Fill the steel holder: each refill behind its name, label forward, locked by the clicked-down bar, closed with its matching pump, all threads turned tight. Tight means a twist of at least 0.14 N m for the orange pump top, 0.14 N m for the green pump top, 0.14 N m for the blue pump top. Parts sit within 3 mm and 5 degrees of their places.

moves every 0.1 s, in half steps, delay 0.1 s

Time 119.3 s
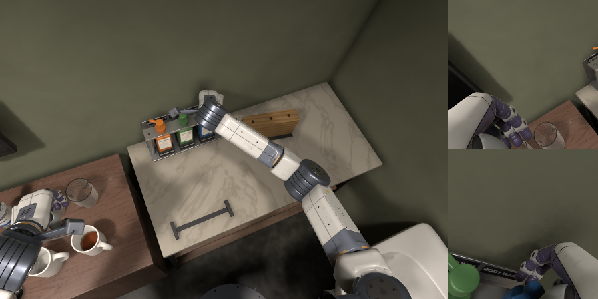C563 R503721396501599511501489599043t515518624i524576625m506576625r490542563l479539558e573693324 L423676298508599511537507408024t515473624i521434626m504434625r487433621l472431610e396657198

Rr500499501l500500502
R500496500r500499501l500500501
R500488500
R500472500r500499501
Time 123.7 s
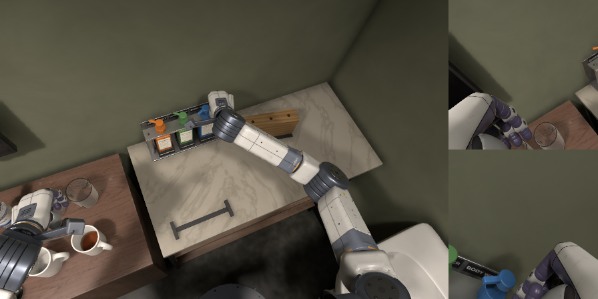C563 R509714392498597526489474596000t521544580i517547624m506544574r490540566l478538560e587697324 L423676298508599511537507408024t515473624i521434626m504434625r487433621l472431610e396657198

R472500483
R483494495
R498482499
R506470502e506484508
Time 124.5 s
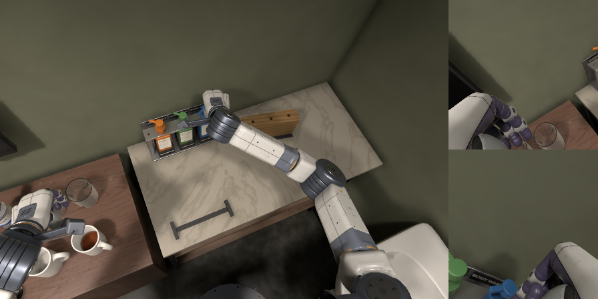C563 R506707389497597526489474596000t521544580i517547624m506544574r490540566l478538560e584694325 L423676298508599511537507408024t515473624i521434626m504434625r487433621l472431610e396657198

hold
hold
Rt500500502i500504501m500500501
Rt499498517i498518504m499501512
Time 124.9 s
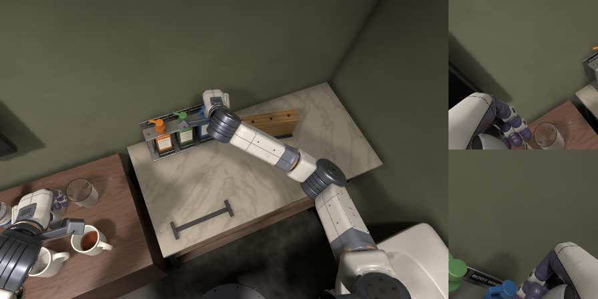C563 R506707389497597526488474596000t521544580i517547624m506544574r490540566l478538560e584694325 L423676298508599511537507408024t515473624i521434626m504434625r487433621l472431610e396657198

Rt497482538i500537505m499514535
Rt495454541i503550501m499537547l501500500
Rt495449527i505539498m500557538
Rt497460508i504523497m501544518
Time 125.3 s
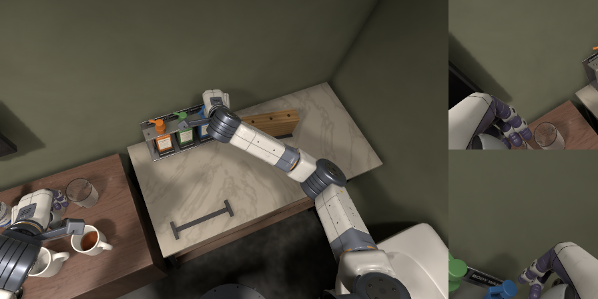C563 R506708389497597526488474596043t517518622i518586629m505564617r490540566l478539560e584694325 L423676298508599511537507408024t515473624i521434626m504434625r487433621l472431610e396657198

Rt499481498i504514496m501528502
Rt500493498m501513499
hold
hold
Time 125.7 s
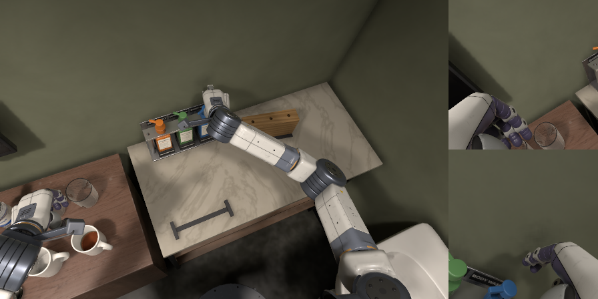C563 R506708389497597526488474596096t515489623i523605624m506604625r490540566l479538560e584694325 L423676298508599511537507408024t515473624i521434626m504434625r487433621l472431610e396657198

Rl500501500
Rt500508501i500494501m500495500
R498500499t500517501i500483501m500488500
R494498498t500516501m500488500
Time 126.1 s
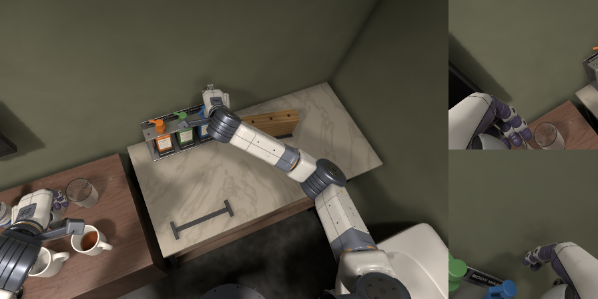C563 R506708389497597526488474596096t515492624i523602625m506604625r490540566l478539560e584694325 L423676298508599511537507408024t515473624i521434626m504434625r487433621l472431610e396657198

R490498499498498499500t500514500i501487500m500488500
R485496500496494499500t500514500i501487500m500488500
R481496501496492499500t499513500i500487500m500488500
R479496500496492499500t500507500i500494500m500488500
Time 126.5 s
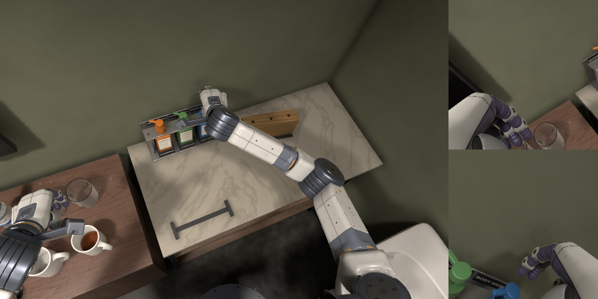C563 R503707389497597524485476596054t515514624i524580625m506586625r490540566l478539560e582693325 L423676298508599511537507408024t515473624i521434626m504434625r487433621l472431610e396657198

R477496500496492499500t500504500i500495500m500494500
R480496498496492499500m500495500
R478496498496492499500t500501500i500499500m500499500
R479496500496494501500t500508499i499496500m500495499r500500499l501500498
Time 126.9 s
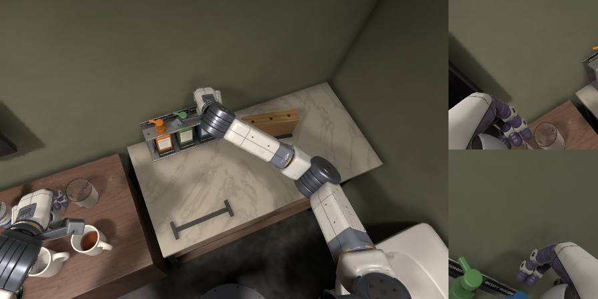C563 R499706389497598521480478596045t515517624i524576625m506579625r490540566l478539560e580692326 L423676298508599511537507408024t515473624i521434626m504434625r487433621l472431610e396657198

R479494500496494501500t500502500i500498500m500498500r500501500l501500500
R479496500494492498500t501511499i499494500m500494499r500500498l501500498
R478496498494492498500t500496500i500502500m500500501r500500501l500500501
R479496500496492499500
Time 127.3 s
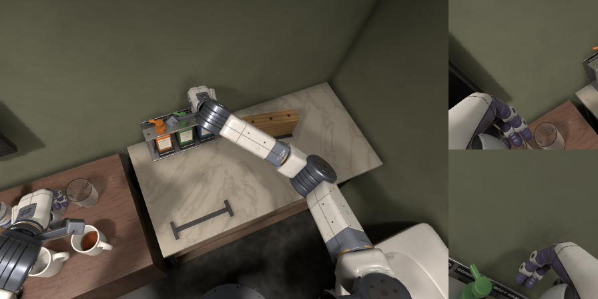C563 R495706389496598518475482595035t516524624i523572625m506574625r490540565l479539559e576690326 L423676298508599511537507408024t515473624i521434626m504434625r487433621l472431610e396657198

R479496500496492499500t499493501
R479496500496492499500
R478496498496492499500
R479496500496492499500
